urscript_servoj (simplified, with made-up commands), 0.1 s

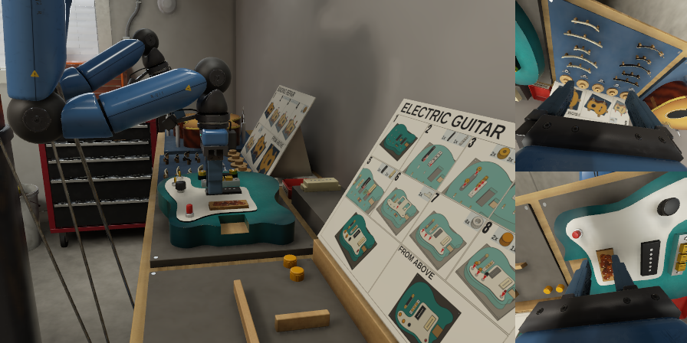R joints -2 -13 121 -1 -108 10, 349 -206 981, 0 -1 -100, 14 99 -1, 39. L joints 21 -21 140 8 -98 -18, 352 286 1065, 37 0 -93, 0 100 0, 94. Torso joints 839. Base. Camera 151 -1036 1260, 32 90 -28, 94 -33 1
right: servoj([-0.0421, -0.2226, 2.1087, -0.0091, -1.8880, 0.1810])
right: rq_move(149)
left: servoj([0.3600, -0.3618, 2.4395, 0.1355, -1.7176, -0.3182])
left: rq_move(0)
set_torso([0.839])
set_base([0.000, 0.000, 0.0000])

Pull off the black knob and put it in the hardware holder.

right: servoj([-0.2418, -0.2589, 2.1351, 0.0010, -1.8792, 0.3835])
set_base([0.000, 0.000, 0.0001])
